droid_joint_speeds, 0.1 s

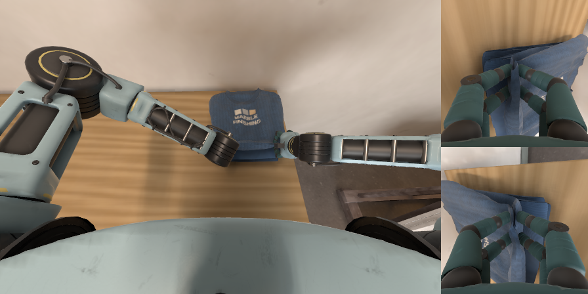R joints 88 68 -124 135 -152 61 88, 414 -225 100, 52 1 -86, -86 -1 -52, 3, tips 18 -11 128, 19 8 128, -19 10 129, -19 -8 129. L joints 91 10 -120 114 47 -75 -61, 409 -3 99, 51 0 -86, 86 1 51, 0, tips 18 8 128, 19 -8 128, -19 -9 129, -19 9 129. Torso joints 755. Base. Head 0 62. Camera 118 -2 636, 47 0 -88, 0 -100 0

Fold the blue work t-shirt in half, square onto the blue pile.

[-0.08, -0.03, -0.03, -0.02, -0.06, -0.01, 0.05, 1.00, 0.000, 0.000, 0.000, 0.000, 0.000, 0.000, 0.000, 0.000, 0.000, 0.000, 0.000, 0.000, -0.05, -0.06, -0.07, 0.01, -0.07, -0.01, 0.11, 1.00, 0.000, 0.000, 0.000, 0.000, 0.000, 0.000, 0.000, 0.000, 0.000, 0.000, 0.000, 0.000, 0.004, 0.000, 0.000, 0.00, 0.00, 0.00]
